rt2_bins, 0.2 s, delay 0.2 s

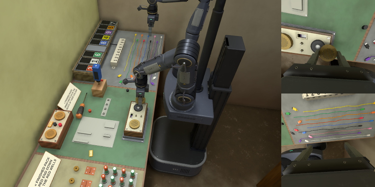R 322 -307 1092, 0 0 -100, 0 -100 0, 110. L 308 205 927, 0 -1 -100, 9 -100 1, 58. Base. Camera 177 1069 1890, 10 -68 -72, -99 -17 2

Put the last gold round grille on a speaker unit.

0 128 128 128 128 128 128 0 129 134 125 129 127 126 142 128 128 128
